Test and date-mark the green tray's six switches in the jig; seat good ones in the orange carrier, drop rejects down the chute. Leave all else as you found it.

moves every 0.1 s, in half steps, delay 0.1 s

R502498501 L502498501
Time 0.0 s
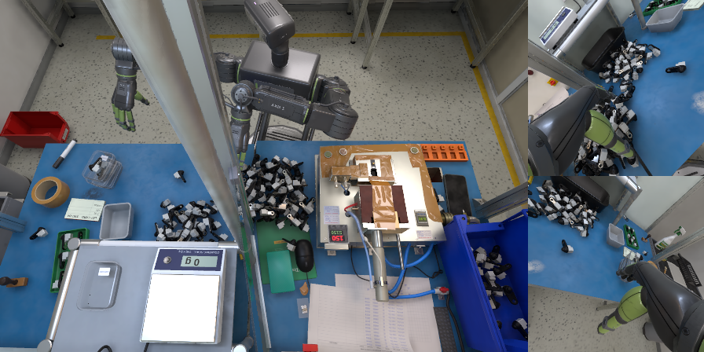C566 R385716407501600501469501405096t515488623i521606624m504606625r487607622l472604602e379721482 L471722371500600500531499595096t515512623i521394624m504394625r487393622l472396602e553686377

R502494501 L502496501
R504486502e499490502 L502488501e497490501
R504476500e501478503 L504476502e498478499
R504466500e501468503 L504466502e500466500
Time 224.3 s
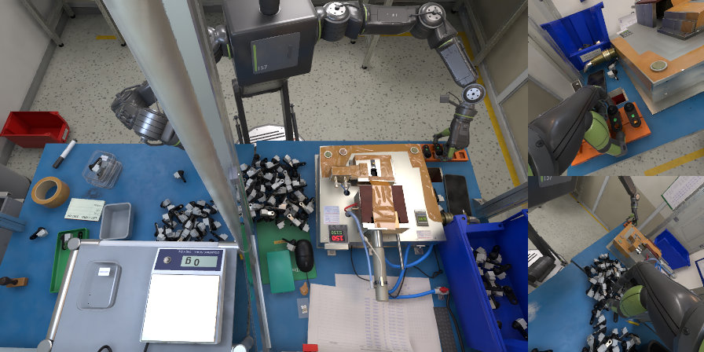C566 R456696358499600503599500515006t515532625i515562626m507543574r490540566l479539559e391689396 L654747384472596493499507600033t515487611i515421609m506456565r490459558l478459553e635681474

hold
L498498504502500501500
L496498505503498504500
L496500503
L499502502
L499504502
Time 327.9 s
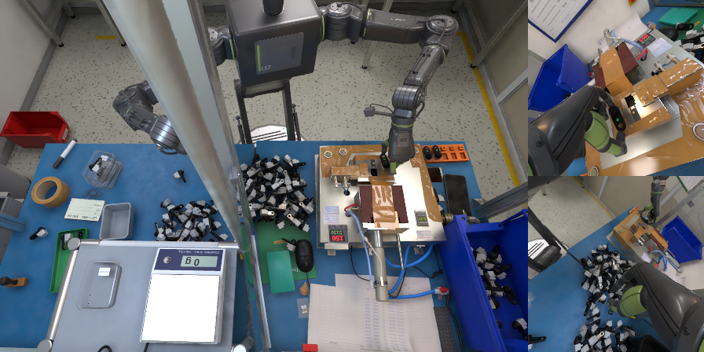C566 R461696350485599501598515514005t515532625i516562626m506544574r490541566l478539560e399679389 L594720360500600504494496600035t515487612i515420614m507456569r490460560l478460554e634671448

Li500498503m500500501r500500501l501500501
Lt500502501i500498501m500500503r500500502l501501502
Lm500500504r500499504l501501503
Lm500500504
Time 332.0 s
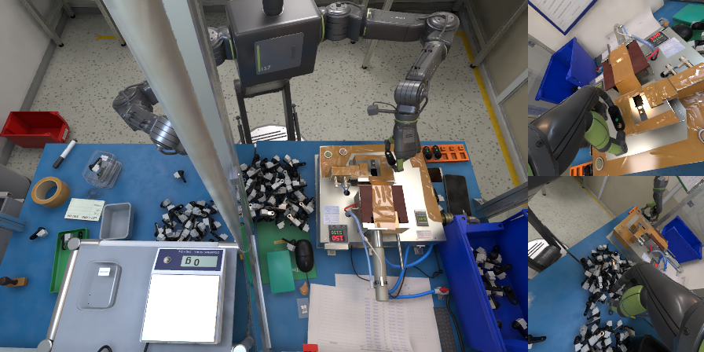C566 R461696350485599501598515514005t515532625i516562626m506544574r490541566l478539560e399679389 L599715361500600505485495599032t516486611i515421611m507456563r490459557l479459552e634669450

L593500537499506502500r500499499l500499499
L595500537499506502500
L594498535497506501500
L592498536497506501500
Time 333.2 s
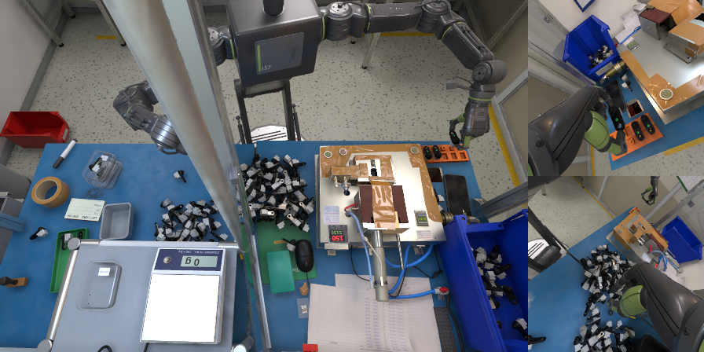C566 R461696350485599501598515514005t515532625i516562626m506544574r490541566l478539560e399679389 L658723382495600502498498600033t516486611i516421611m507455563r490458556l478458551e638677476

L526564510e503508495
L513560506e503510495
L505546504498502499500e501508494
L499534502e501504494
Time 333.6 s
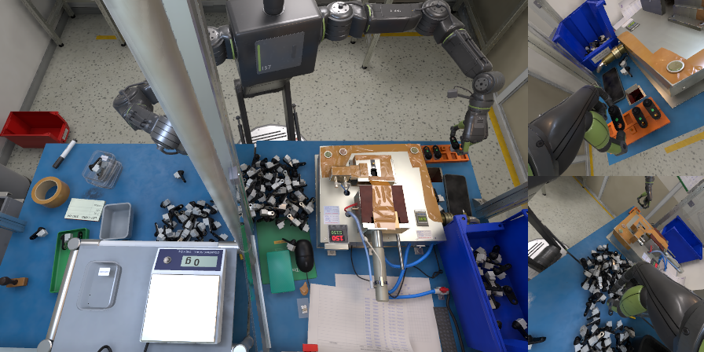C566 R461696350485599501598515514005t515532625i516562626m506544574r490541566l478539560e399679389 L664736384495600503499497600033t516486611i516421611m507455563r490458556l478458551e638679476

L497520501
L497508501
hold
hold
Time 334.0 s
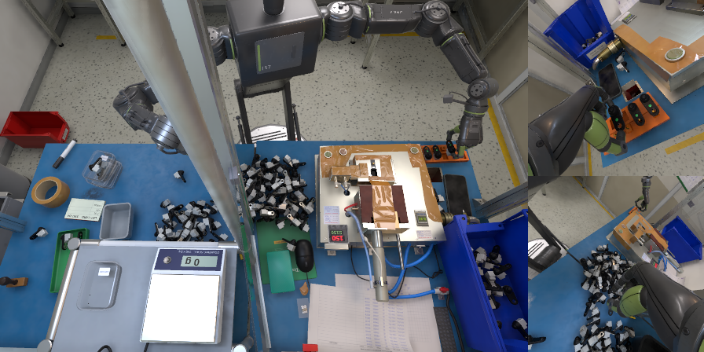C566 R461696350485599501598515514005t515532625i516562626m506544574r490541566l478539560e399679389 L664741384495600502500498600033t516486611i516421611m507455563r490458556l478458551e638679475

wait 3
L497494501
L496494500
hold
hold
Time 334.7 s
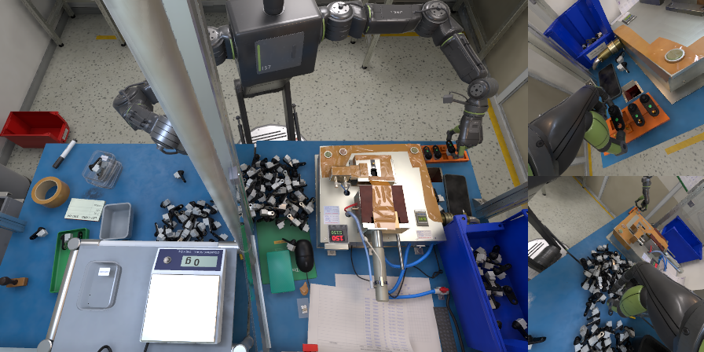C566 R461696350485599501598515514005t515532625i516562626m506544574r490541566l478539560e399679389 L663741384495600502500498600033t516486611i516421611m507455563r490458556l478458551e638679475

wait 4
L499508502
L499518502
L499518502
L499512502
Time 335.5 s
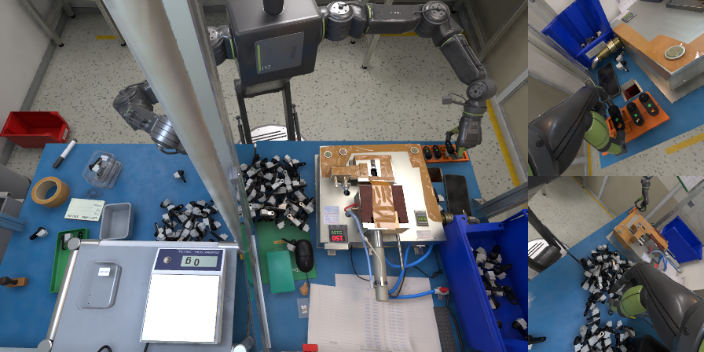C566 R461696350485599501598515514005t515532625i516562626m506544574r490541566l478539560e399679389 L664743384495600502500498600033t516486611i516421611m507455563r490458556l478458551e638680474

L497506501
L497500501
hold
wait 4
L498498504503500499500
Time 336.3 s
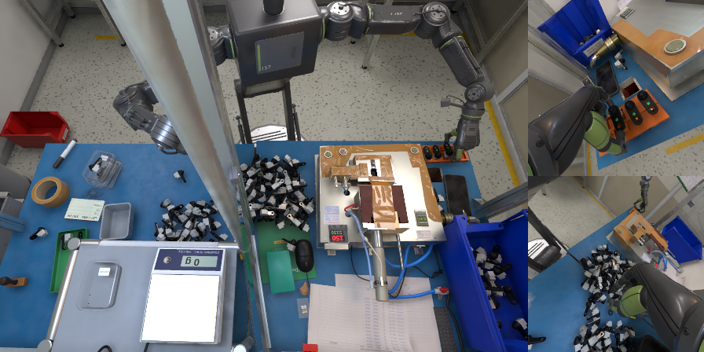C566 R461696350485599501598515514005t515532625i516562626m506544574r490541566l478539560e399679389 L664745384495600502500498600033t516486611i516421611m507455563r490458556l478458551e638680474

L498500504
L498504504
L498508504
L497508501
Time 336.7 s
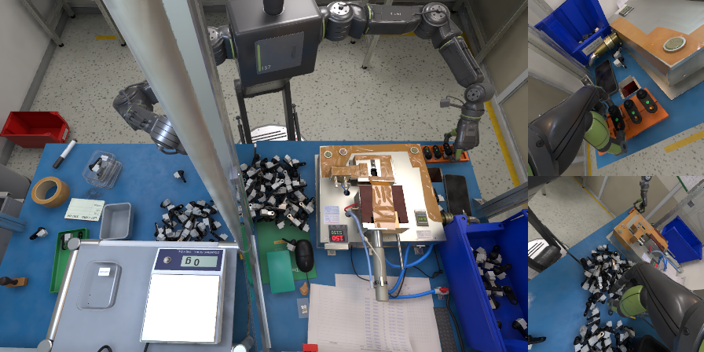C566 R461696350485599501598515514005t515532625i516562626m506544574r490541566l478539560e399679389 L664746384496600503500497600033t516486611i516421611m507455563r490458556l478458551e638680474

L498506499
L498506499
L498506499
hold
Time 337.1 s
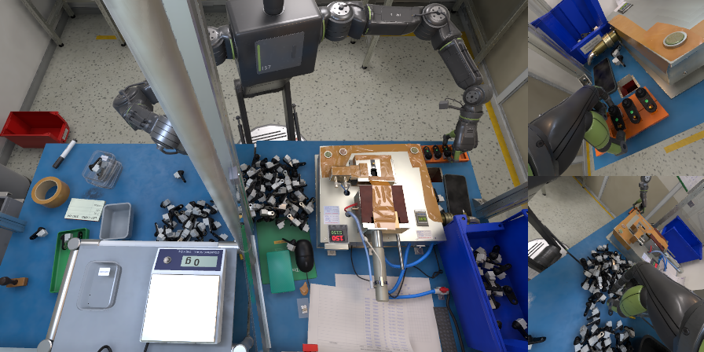C566 R461696350485599501598515514005t515532625i516562626m506544574r490541566l478539560e399679389 L664749384495600503500497600033t516486611i516421611m507455563r490458556l478458551e638681473

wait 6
Lt500497499i500503499
Lt500501500i500501500
Lt500502503i500498504
Lt500503506i500497506
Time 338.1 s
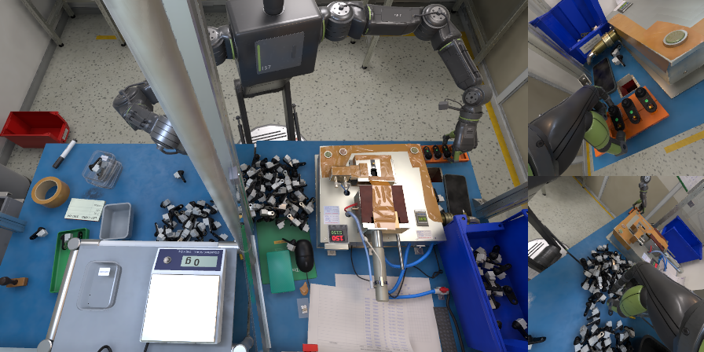C566 R461696350485599501598515514005t515532625i516562626m506544574r490541566l478539560e399679389 L664749384495600503500497600034t516487611i515420612m507455563r490458556l478458551e638681473

hold
hold
Lt500501501i500499501m500501505r500500503l500502504
L499492502t500501500i500498500m500500506r500501504l500501503
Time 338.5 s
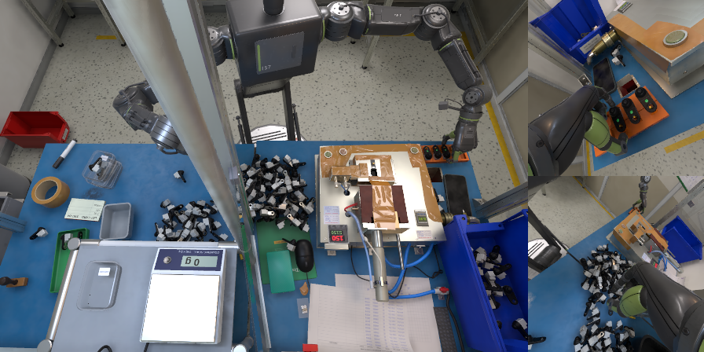C566 R461696350485599501598515514005t515532625i516562626m506544574r490541566l478539560e399679389 L664749384495600503500497600038t515490617i515417617m507455563r490458556l478458551e638681473

L497488501m500500506r500502507l501502506
L497484501m500500506r500500504l500500503
L497474501m500501505r500500504l500500503
L499458502m500501504r500500502l500500502
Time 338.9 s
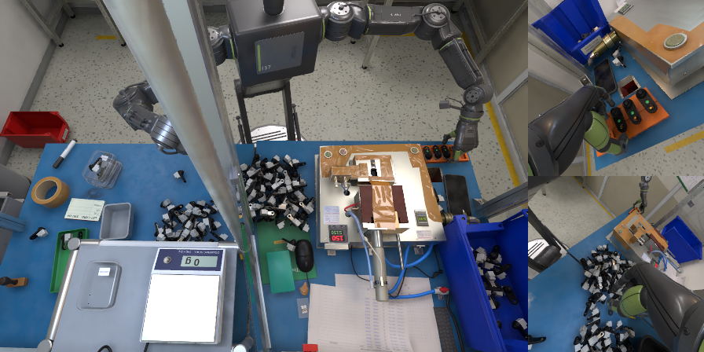C566 R461696350485599501598515514005t515532625i516562626m506544574r490541566l478539560e399679389 L664747384496600503500497600040t516490617i515416617m507456570r490459562l478460556e638681473

L498436504
L496416503r500500502
L495402502t500501499r500500502l500500501
L490394502499500502500
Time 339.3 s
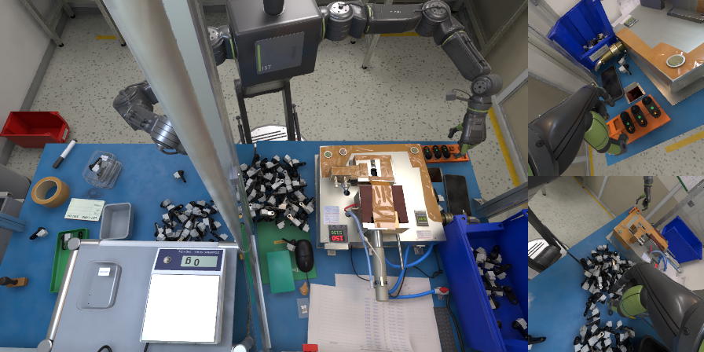C566 R461696350485599501598515514005t515532625i516562626m506544574r490541566l478539560e399679389 L664735384496600503500497600039t516491617i515416617m507457574r490459564l478460558e638679475

L479398498499498502500r500501501
L464406496498496504500l501501501
L455420496497494505500
L453438497497492505500
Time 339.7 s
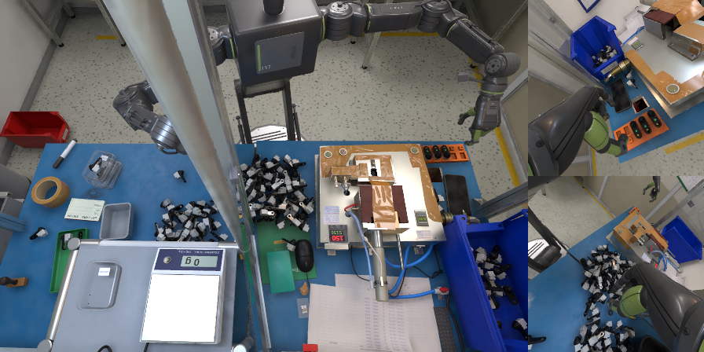C566 R461696350485599501598515514005t515532625i516562626m506544574r490541566l478539560e399679389 L658711383494600502498498600040t516491616i515415617m507457574r490460566l478461559e638675476

L460456496498494504500
L468470498498496504500
L479482498
L491492500
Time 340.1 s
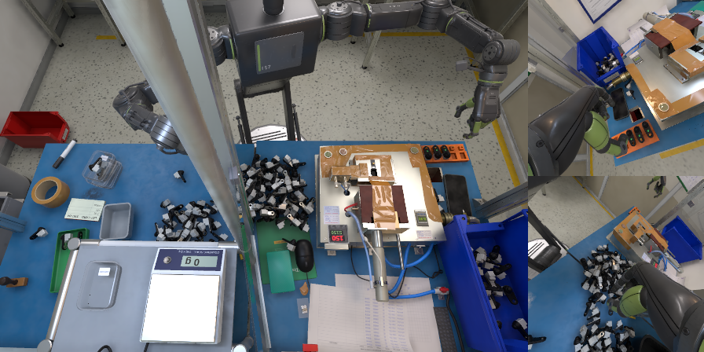C566 R461696350485599501598515514005t515532625i516562626m506544574r490541566l478539560e399679389 L651703382491600500494499600040t516491616i515415617m507457574r490460566l479461559e638675477

hold
hold
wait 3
L498500504
hold
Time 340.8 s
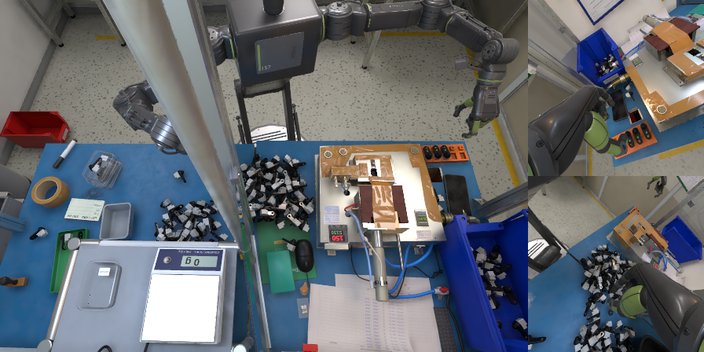C566 R461696350485599501598515514005t515532625i516562626m506544574r490541566l478539560e399679389 L650702382491600500494499600040t516491616i515415617m507457574r490460566l479461559e638675477

hold
L497496501
hold
B498493500
B496481500
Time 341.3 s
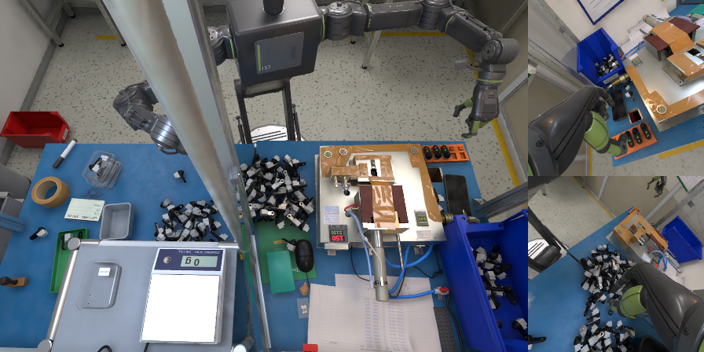C566 R461696350485599501598515514005t515532625i516562626m506544574r490541566l478539560e399679389 L650702382490600500494499600040t516491616i515415617m507457574r490460566l479461559e638675477

B493467500
B490456500
B488448500
B487444501
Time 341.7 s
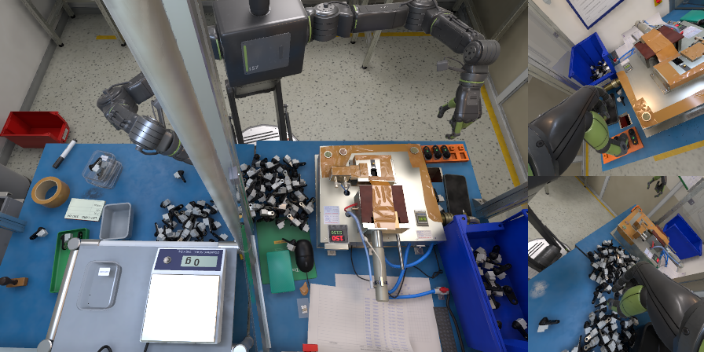C566 R445696349485599501598515514005t515532625i516562626m506544574r490541566l478539560e385679390 L634702382490600500494499600040t516491616i515415617m507457574r490460566l479461559e625675477

B487444501
B488448501
B490455500
B492465500
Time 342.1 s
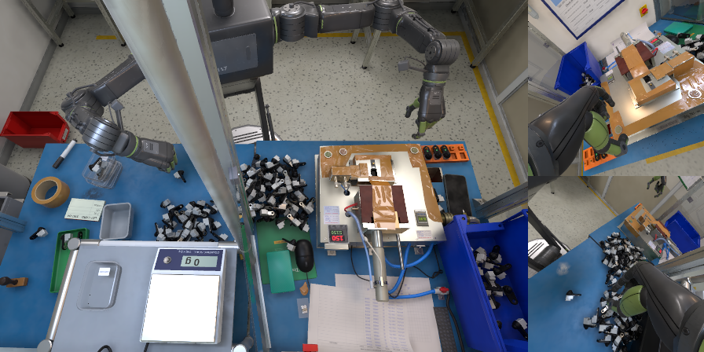C566 R420696349485599501598514515005t515532625i516562626m506544574r490541566l478539560e361679389 L609702382491600500494499600040t516491616i515415617m507457574r490460566l479461559e601675477

B495477500
B498489500
B501493500
B505486500
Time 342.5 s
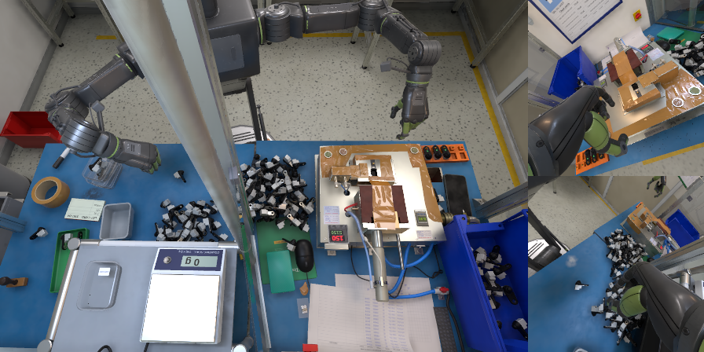C566 R411696349485599501598514514005t515532625i516562626m506544574r490541566l478539560e350679388 L600702381491600500494499600040t516491616i515415617m507457574r490460566l479461559e589675476

B510472500
B514460500
B516450500
L485492495501500498500 B518445499
